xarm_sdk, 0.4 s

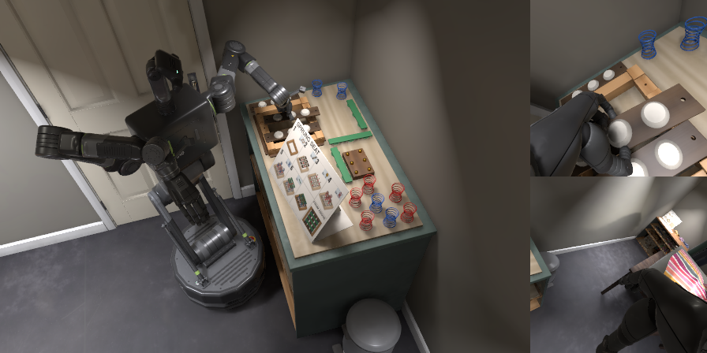R 396 -175 463, 0 0 -100, 100 0 0, 96, tips 15 -12 123, 21 106 124, 4 106 125, -13 107 122, -28 104 102. L 53 553 108, 27 11 -96, 83 -53 17, 31, tips 16 -15 112, 16 -77 111, 6 -45 63, -10 -43 56, -22 -42 51. Base. Camera 1188 -463 1607, -50 36 -79, 66 75 -8
right.set_servo_cartesian([396.3, -175.3, 463.3, -180.0, -0.1, 90.0])
right.set_gripper_position(850)
right.move_thumb(14.9, -12.0, 123.1)
right.move_index(21.1, 105.6, 124.2)
right.move_middle(3.9, 106.3, 125.3)
right.move_ring(-12.5, 106.7, 121.6)
right.move_little(-28.2, 104.3, 102.2)
left.set_servo_cartesian([52.6, 553.3, 107.8, 169.7, -13.3, 60.0])
left.set_gripper_position(276)
left.move_thumb(15.9, -14.7, 112.0)
left.move_index(15.5, -77.0, 111.3)
left.move_middle(6.4, -44.8, 62.5)
left.move_ring(-9.9, -43.1, 55.8)
left.move_little(-22.1, -42.1, 50.7)
base.move(0.0, 0.0, 0.0)

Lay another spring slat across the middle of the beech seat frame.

right.set_servo_cartesian([397.8, -174.3, 463.0, -179.9, 0.0, 90.0])
left.set_servo_cartesian([32.7, 546.9, 78.6, 169.4, -12.9, 65.0])
left.set_gripper_position(140)
left.move_thumb(18.0, -35.2, 105.5)
left.move_index(17.7, -62.0, 107.5)
left.move_middle(6.5, -44.8, 62.5)
left.move_ring(-10.0, -42.4, 56.0)
left.move_little(-21.8, -42.1, 50.6)
